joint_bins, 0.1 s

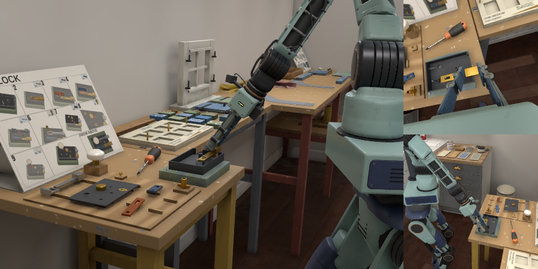R joints 99 40 49 139 -153 17 112, 357 -318 73, 51 -22 -83, -41 -91 0, 37. Torso joints 385. Base. Camera 410 1008 429, -1 -97 -25, -100 0 4

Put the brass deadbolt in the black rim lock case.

129 130 129 127 133 129 122 48 128 128 128 128
